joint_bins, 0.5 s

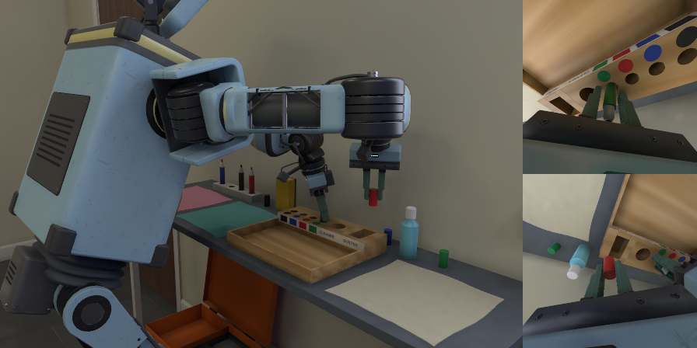R joints -55 107 75 113 -90 75 -173, 464 -368 160, 15 9 -98, -55 84 -1, 19. L joints 101 -18 -93 63 -111 74 -139, 466 -213 71, 19 -18 -97, 68 73 0, 30. Torso joints 438. Base. Camera -398 -989 452, 62 75 -23, 77 -64 0

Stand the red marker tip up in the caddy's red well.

128 128 128 128 128 128 128 22 139 132 136 139 135 138 132 70 128 128 128 128
